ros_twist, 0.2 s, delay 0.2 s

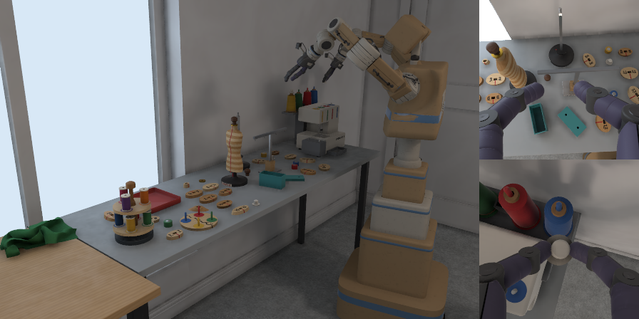R 556 -446 382, 53 0 -85, 0 -100 0, 14, tips 0 -14 146, 0 17 147. L 492 323 479, 68 -19 -71, -26 -97 0, 28, tips 0 22 146, 0 -22 147. Base. Camera -193 2183 721, 43 -85 -30, -89 -45 0

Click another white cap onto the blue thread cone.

right_twist: {linear: {x: 0.124, y: 0.011, z: -0.029}, angular: {x: -0.10, y: 0.01, z: 0.04}}
right_gripper: {position: 0.000}
right_thumb: {thumb_x: 0.000, thumb_y: 0.000, thumb_z: 0.000}
right_index: {index_x: 0.000, index_y: 0.000, index_z: 0.000}
left_twist: {linear: {x: 0.008, y: 0.006, z: -0.005}, angular: {x: 0.00, y: 0.00, z: 0.00}}
left_gripper: {position: 0.028}
left_thumb: {thumb_x: 0.000, thumb_y: 0.000, thumb_z: 0.000}
left_index: {index_x: 0.000, index_y: 0.000, index_z: 0.000}
cmd_vel: {linear: {x: 0.000, y: 0.000}, angular: {z: 0.00}}
